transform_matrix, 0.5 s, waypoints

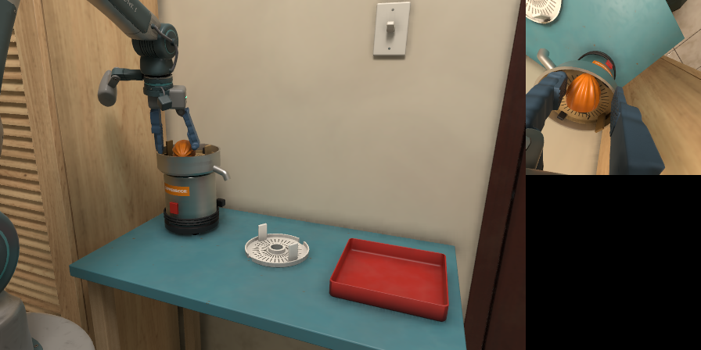R 584 22 236, 16 9 -98, -37 93 3, 69. Camera -249 -461 439, 92 26 -28, 27 -96 0
matrix: -0.916 -0.369 0.157 0.584 -0.359 0.929 0.089 0.022 -0.179 0.025 -0.984 0.236; gripper: 0.069

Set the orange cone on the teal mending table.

matrix: -0.807 -0.292 0.513 0.608 -0.249 0.956 0.153 0.022 -0.536 -0.004 -0.845 0.239; gripper: 0.063
